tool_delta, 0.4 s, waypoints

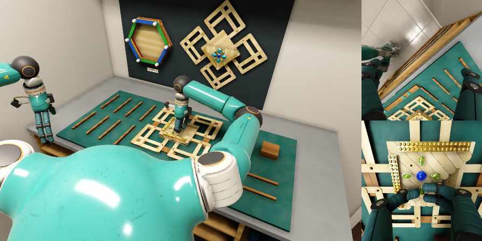R 13 657 801, -1 100 1, 38 0 93, 4, tips 0 -12 130, 12 9 131, -12 10 131. L -477 527 650, 0 100 1, -31 -1 95, 126, tips 0 88 138, 12 -86 139, -12 -87 139. Base. Camera 1507, 1 60 80, 100 -2 0

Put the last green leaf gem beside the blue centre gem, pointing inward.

R501500502500500501496t500502499i500498499m500498499 L500500500t500500500i500500500m500500500 B500500500
